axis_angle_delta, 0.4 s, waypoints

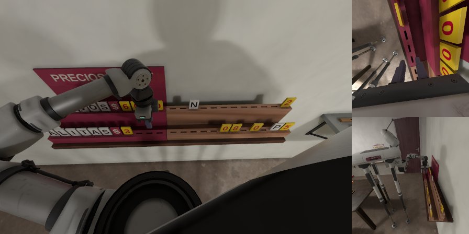R 569 -53 988, 0 0 -100, 93 -37 0, 26. Base. Head -23 52. Camera 239 -29 1426, 56 -24 -79, -39 -92 0

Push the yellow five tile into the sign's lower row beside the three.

position: -5.3 -13.9 0.0; rotation: -0.92 0.37 -0.09 0.2
base: 0.0 0.0 0.0
head: 0.1 0.0
